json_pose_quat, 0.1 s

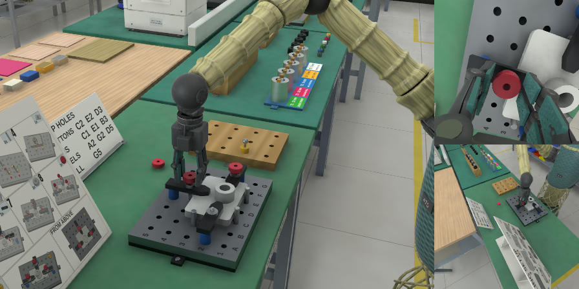R 789 -98 119, -1 0 -100, -94 33 1, 44. Base. Camera 780 1008 815, -5 -88 -48, -100 4 3
{"arm": {"position": [0.789, -0.098, 0.119], "rotation": [0.004, 0.577, -0.817, -0.001], "gripper": 0.044}, "base": [0.000, 0.000, 0.000]}

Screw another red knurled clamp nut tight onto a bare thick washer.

{"arm": {"position": [0.788, -0.098, 0.118], "rotation": [0.003, 0.747, -0.665, -0.001]}}
